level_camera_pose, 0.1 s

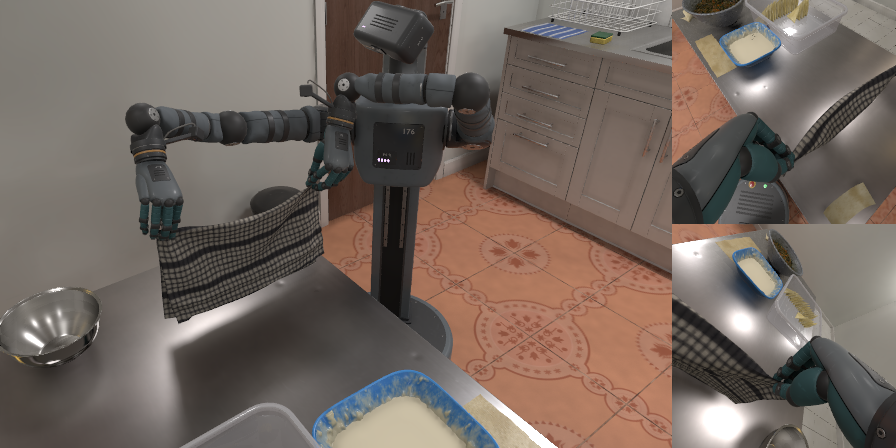R -330 580 861, -15 98 -15, 56 -5 -83, 0, tips 16 38 125, 22 51 126, 4 48 126, -13 47 122, -28 49 109. L -59 580 1061, -52 84 15, -29 -34 89, 0, tips 14 -40 125, 20 -47 125, 4 -51 126, -12 -47 122, -27 -49 109. Camera 832, 0 55 84, 100 1 0
R417645465485598485556495417000t500500500i500500500m500500500r500500500l500500500 L485645515448584515471466589000t500500500i500500500m500500500r500500500l500500500

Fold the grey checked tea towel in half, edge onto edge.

R417645465485598485556495417001t500511497i499494498m500496498r500501500 Lt502483494i499509497m501505498
